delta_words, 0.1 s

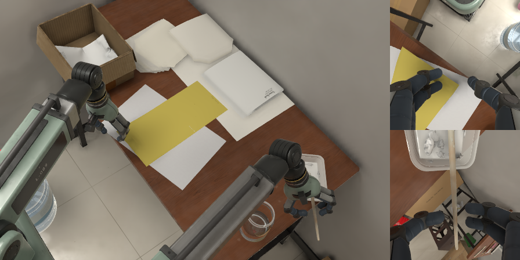R 404 1086 443, 50 82 -26, 86 -50 6, 29, tips 0 -24 129, 12 22 130, -12 22 130. L -156 1109 684, 18 98 -5, -92 19 35, 40, tips 0 29 145, 12 -28 147, -12 -28 147. Camera 1155, 7 84 53, 100 -8 0

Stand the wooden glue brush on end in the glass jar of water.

R right 8 down 13 near 4 tipaway 0 close 6t500499500i500495500m500495500 L left 3 up 41 away 1 tipnear 2 tipright 8 close 1t500500500i500500500m500500500
